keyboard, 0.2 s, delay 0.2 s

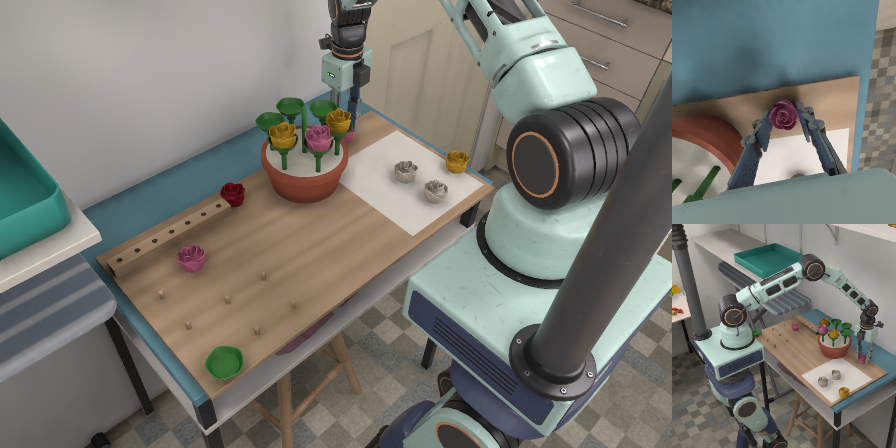R 44 761 1044, 1 100 0, 66 0 75, 42. Base. Camera 1586, 2 72 70, 100 -3 0

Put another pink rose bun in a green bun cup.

> r21 x3
